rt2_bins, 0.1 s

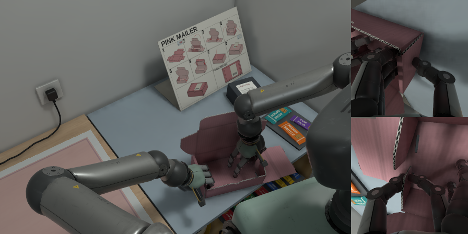R 509 -191 36, 6 -26 -96, -8 96 -26, 0, tips 0 -12 145, 23 85 141, 0 3 144, -23 80 144. L 478 22 43, 22 -51 -83, 7 86 -51, 10, tips 0 13 142, 23 -14 146, 0 -16 147, -23 -17 147. Base. Camera -78 323 1059, 63 -23 -74, -35 -94 0

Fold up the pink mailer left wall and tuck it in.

0 128 128 128 128 128 128 255 128 128 128 128 128 128 128 128 128 128 128 128 128 128 128 121 129 127 254 128 128 128 128 128 128 128 128 128 128 128 128 128 128 128
